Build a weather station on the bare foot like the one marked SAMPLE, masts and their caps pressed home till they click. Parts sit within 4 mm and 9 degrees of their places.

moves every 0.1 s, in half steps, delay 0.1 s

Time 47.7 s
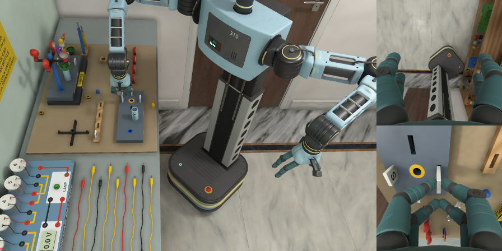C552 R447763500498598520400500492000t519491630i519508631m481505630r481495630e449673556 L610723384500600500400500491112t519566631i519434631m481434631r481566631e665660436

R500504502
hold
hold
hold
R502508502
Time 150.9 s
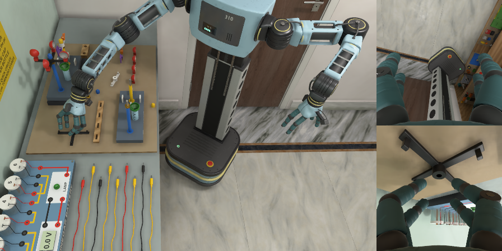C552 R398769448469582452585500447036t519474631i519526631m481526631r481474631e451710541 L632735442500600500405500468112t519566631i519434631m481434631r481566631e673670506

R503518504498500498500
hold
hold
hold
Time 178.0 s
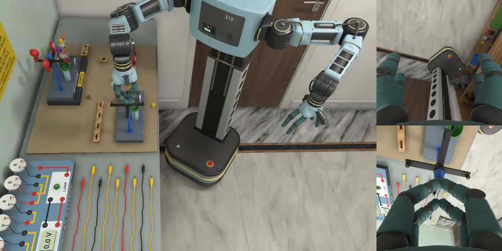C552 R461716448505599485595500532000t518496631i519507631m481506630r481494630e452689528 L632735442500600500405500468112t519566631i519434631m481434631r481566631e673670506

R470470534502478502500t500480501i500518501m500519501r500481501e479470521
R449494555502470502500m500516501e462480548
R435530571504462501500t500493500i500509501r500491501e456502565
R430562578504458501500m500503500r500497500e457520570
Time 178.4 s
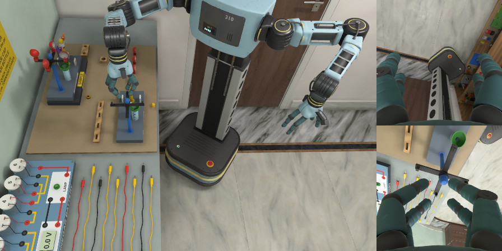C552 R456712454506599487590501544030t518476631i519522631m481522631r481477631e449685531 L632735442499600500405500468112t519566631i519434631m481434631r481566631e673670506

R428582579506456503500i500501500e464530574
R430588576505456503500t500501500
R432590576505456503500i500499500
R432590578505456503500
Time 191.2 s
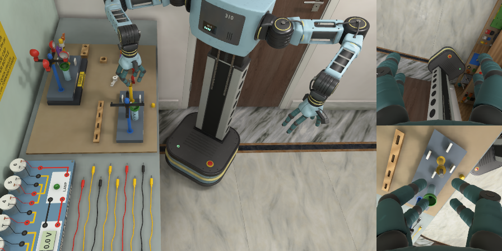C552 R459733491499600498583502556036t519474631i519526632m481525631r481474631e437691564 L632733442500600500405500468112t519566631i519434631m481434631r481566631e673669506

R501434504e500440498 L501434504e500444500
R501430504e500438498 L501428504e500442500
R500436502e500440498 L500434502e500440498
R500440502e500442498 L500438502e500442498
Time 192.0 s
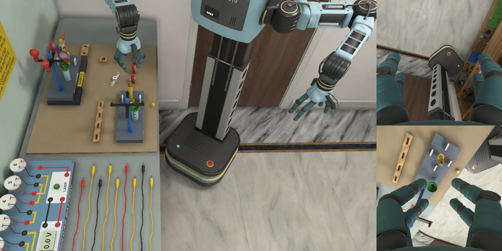C552 R459713491499600498583502556036t519474631i519526632m481525631r481474631e437672564 L632713442500600500405500468112t519566631i519434631m481434631r481566631e673651506

R500446502e500448500 L500448502e500446498
R501452504e500450500 L500452502e500448498
R501462504e500454502 L500462502e500452498
Re500470502 L501476504e499466496
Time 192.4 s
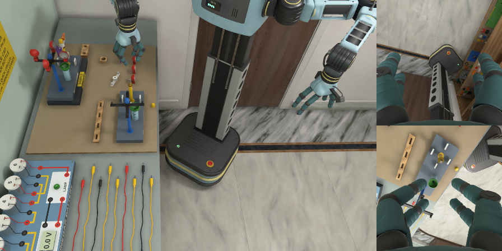C552 R459704491499600498583502556036t519474631i519526632m481525631r481474631e437663564 L632704442500600500405500468112t519566631i519434631m481434631r481566631e673642506

hold
hold
L500498502
hold
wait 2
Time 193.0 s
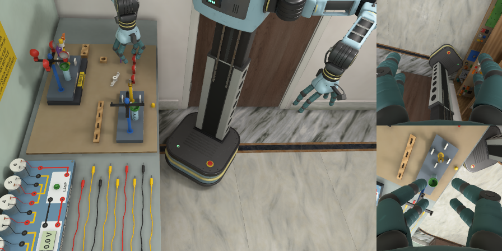C552 R459703491499600498583502556036t519474631i519526632m481525631r481474631e437660564 L632702442500600500405500468112t519566631i519434631m481434631r481566631e673638506

R492500517498488498500
R484508532495476497500
R478530547493464495500
R475552556493458493500
R474570558493454491500
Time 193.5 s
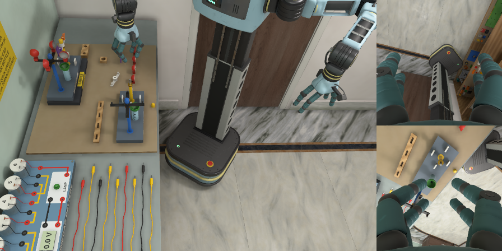C552 R458704495501600496576502565036t519474631i519526632m481525631r481474631e436659570 L632702442500600500405500468112t519566631i519434631m481434631r481566631e673638506

R472576558493452491500
R473578556493450491500
R473578556493450491500
R474578558494452489500
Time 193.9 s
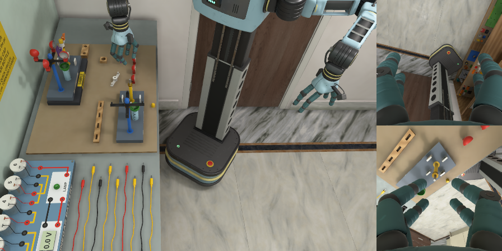C552 R453717504508599493556501583036t519474631i519526632m481525631r481474631e437659583 L632702442500600500405500468112t519566631i519434631m481434631r481566631e673638506

R472578558496452488500
R470578559497452490500
R471580556497452490500
R469580557497452490500
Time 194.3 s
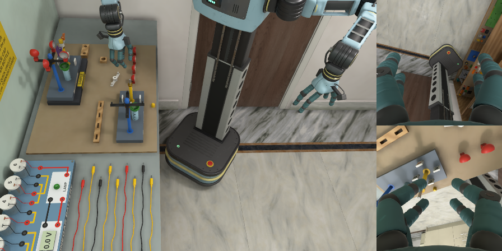C552 R449730513516599494531500595036t519474631i519526632m481525631r481474631e439658590 L632702442500600500405500468112t519566631i519434631m481434631r481566631e673638506

R469580557498452488500
R469578557498450488500
R469578557501450490500
R469580557501450490500
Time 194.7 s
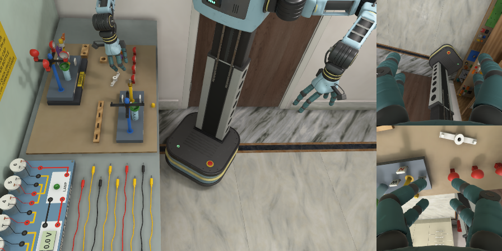C552 R443744522524597499503500600036t519474631i519526632m481525631r481474631e440660592 L632702442500600500405500468112t519566631i519434631m481434631r481566631e673638506

R469580555501452490500
R472578548503454492500
R477572541503458492500
R484562530503464494500
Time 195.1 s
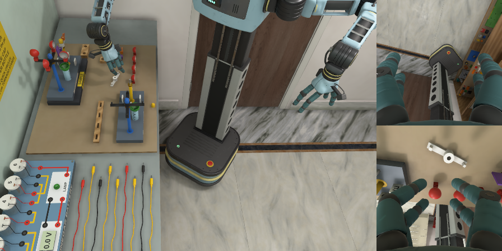C552 R438757531530595507475500597036t519474631i519526632m481525631r481474631e440665590 L632702442500600500405500468112t519566631i519434631m481434631r481566631e673638506

R489548520501472496500
R495530511
R499514506500492500500
hold
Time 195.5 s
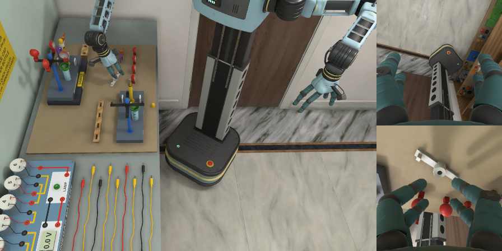C552 R436767535531594514458500591036t519474631i519526632m481525631r481474631e441670585 L632702442500600500405500468112t519566631i519434631m481434631r481566631e673638506

hold
hold
R500514502
R500530502500498500500
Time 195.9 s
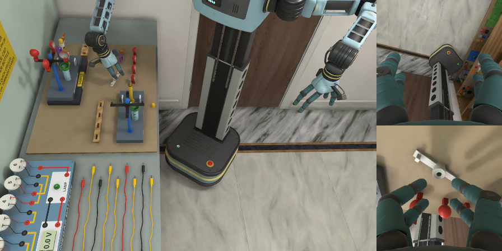C552 R436767536531594514457500590036t519474631i519526632m481525631r481474631e441670585 L632702442500600500405500468112t519566631i519434631m481434631r481566631e673638506

R502538502
R502532502
R502520502500498502500
hold
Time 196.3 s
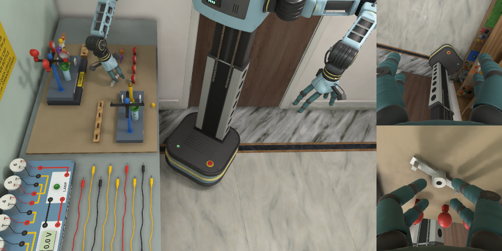C552 R436773536531594515456500590036t519474631i519526632m481525631r481474631e441673583 L632702442500600500405500468112t519566631i519434631m481434631r481566631e673638506

hold
R500500502
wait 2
Rt500504500i500494499m500495500r500505500
hold
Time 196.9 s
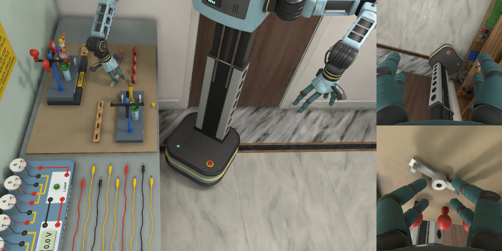C552 R436774536530594515456500590036t519474631i519526632m481525631r481474631e442674582 L632702442500600500405500468112t519566631i519434631m481434631r481566631e673638506

Rt500504500i500494500m500495500
Rt500504500i500495500m500495500r500504500
Rt500504500i500496500m500495500r500504500
Rt500504500i500495500m500495500r500504500
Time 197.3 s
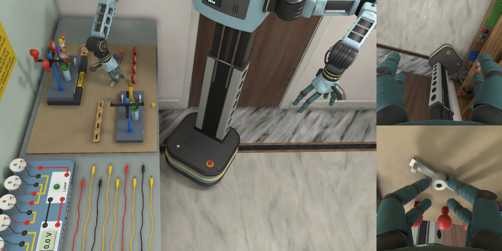C552 R436774536530594515456500590024t519479631i519520631m481520631r481479631e442674582 L632702442500600500405500468112t519566631i519434631m481434631r481566631e673638506

Rt500504500i500495500m500495500r500504500
Rt500499500i500501500m500495500r500504500
Ri500501500m500495500r500504500
Rm500495500r500504500
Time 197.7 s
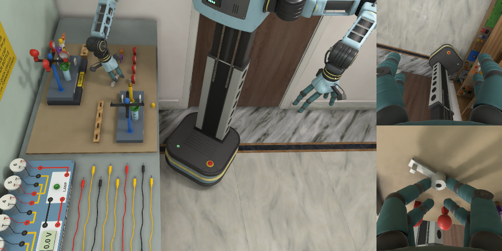C552 R436774536530594515456500590019t519482631i519517632m481514631r481484631e442674582 L632702442500600500405500468112t519566631i519434631m481434631r481566631e673638506

Rm500495500r500504500
Rm500495500r500504500
Rm500495500r500504500
Rm500496500r500504500
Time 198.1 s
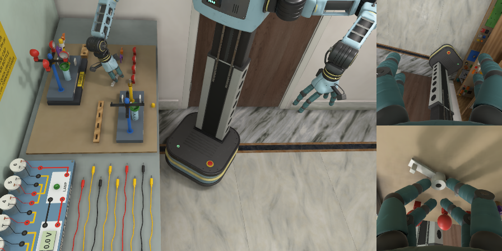C552 R436774536530594515456500590022t519480631i519518631m481508631r481489631e442674582 L632702442500600500405500468112t519566631i519434631m481434631r481566631e673638506

Rr500504500
Rr500502500
Rt500504499i500493498m500494497r500505498
Rt500504501i500494500m500498500r500504500
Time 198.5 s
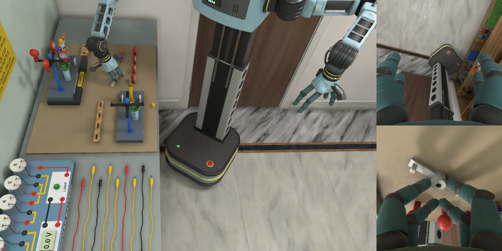C552 R436774536530594515456500590021t519480631i519518631m481506632r481492631e442674582 L632702442500600500405500468112t519566631i519434631m481434631r481566631e673638506

Rt500500501i500499500m500499500r500502500
Rt500503499i500494498m500493497r500507497
Rt500508497i500487495m500486493r500513494
Rt500510495i500484492m500483490r500516491
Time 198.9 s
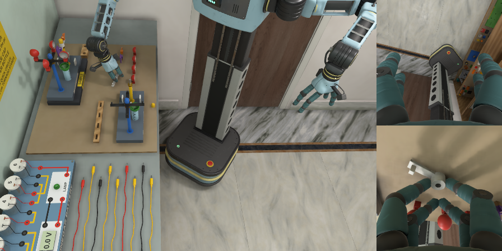C552 R436774536530594515456500590018t519482631i519516631m481505631r481493631e442674582 L632702442500600500405500468112t519566631i519434631m481434631r481566631e673638506

R502490500i500485494
R504470497500498500500t500511496i500484493m500482491r500517491
R510446486500494500500i500485494e491472509
R522424471500490500500t500510497e489466506
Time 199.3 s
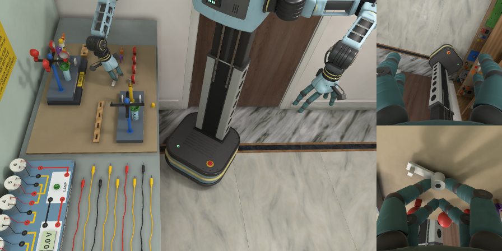C552 R436771535530594515455500589015t518483630i519514631m481504631r481494631e441673583 L632702442500600500405500468112t519566631i519434631m481434631r481566631e673638506

R534410451500486500500
R544404437500484500500
R548400427500482498500
R552400422500482498500
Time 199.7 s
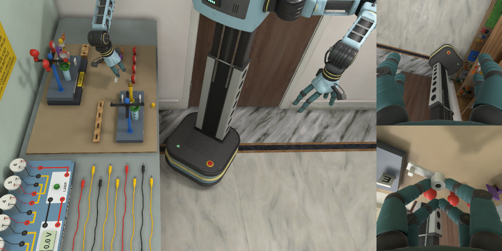C552 R442756527528594518448500586016t518483630i519515631m481504631r481493631e440668583 L632702442500600500405500468112t519566631i519434631m481434631r481566631e673638506

R554400420500482498500
R554400420500482500500
R552404422500482500500
R550408426502482500500
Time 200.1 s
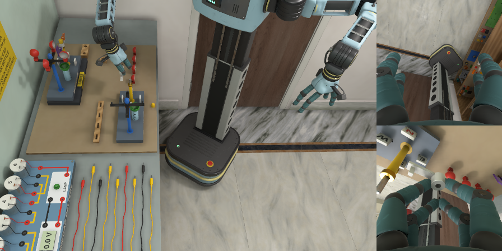C552 R450740513526594520440500580016t518483630i519515631m481504631r481493631e438667577 L632702442500600500405500468112t519566631i519434631m481434631r481566631e673638506

R547420431502484498500
R544434437500486498500
R534462451500490498500
R522496471500492500500
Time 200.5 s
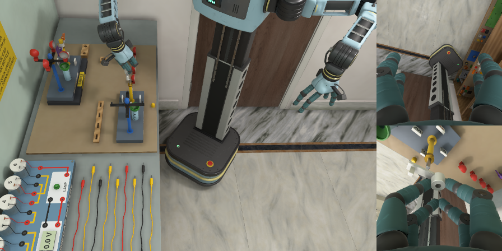C552 R458727502525594523432500574016t518483630i519515631m481504631r481493631e438666566 L632702442500600500405500468112t519566631i519434631m481434631r481566631e673638506

R510514486
R504516497
hold
hold
